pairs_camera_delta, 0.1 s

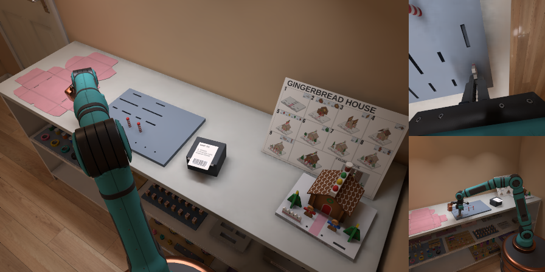R -465 -68 1372, -7 64 77, -54 62 -57, 5. Camera 959, -5 -69 -72

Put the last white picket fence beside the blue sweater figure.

position x=+0 y=-9 z=-10 rotation rx=+0.1 ry=+0.0 rz=+0.0 grip=-5
